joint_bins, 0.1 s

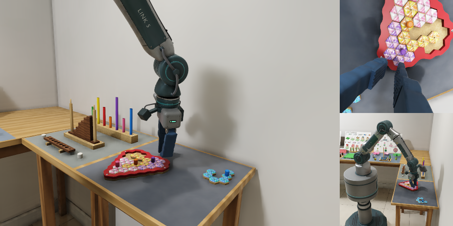R joints 32 35 107 19 34 2, 522 -250 59, 17 11 -98, 75 63 20, 18. Torso joints 135. Camera -39 -505 307, 90 39 -21, 40 -91 5

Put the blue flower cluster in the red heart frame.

135 136 112 126 139 118 52 128
